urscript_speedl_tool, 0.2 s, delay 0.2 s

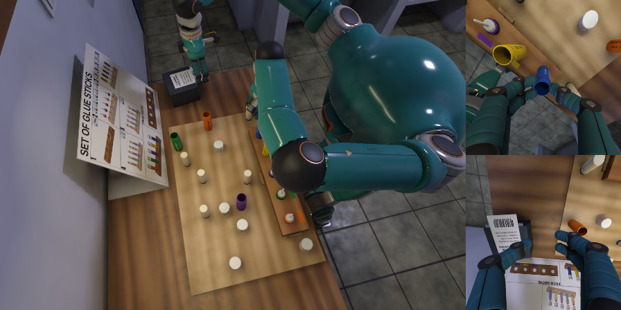R -123 608 646, 0 100 -1, 38 -1 -92, 36, tips 0 -27 145, 12 26 146, -12 26 147. L 82 650 495, 1 100 -1, -79 1 61, 17, tips 0 17 145, 12 -17 146, -12 -17 146. Base. Camera 780, -1 87 49, 100 1 0

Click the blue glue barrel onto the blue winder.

speedl(in_tool([0.000, 0.000, 0.000, 0.00, 0.00, 0.00]), a=5) # right
rq_move(183) # right
set_thumb([0.000, 0.000, 0.000]) # right
set_index([0.000, 0.000, 0.000]) # right
set_middle([0.000, 0.000, 0.000]) # right
speedl(in_tool([0.002, 0.003, 0.046, 0.00, 0.00, 0.00]), a=5) # left
rq_move(251) # left
set_thumb([0.000, 0.000, 0.000]) # left
set_index([0.000, 0.000, 0.000]) # left
set_middle([0.000, 0.000, 0.000]) # left
set_base([0.000, 0.000, 0.00])
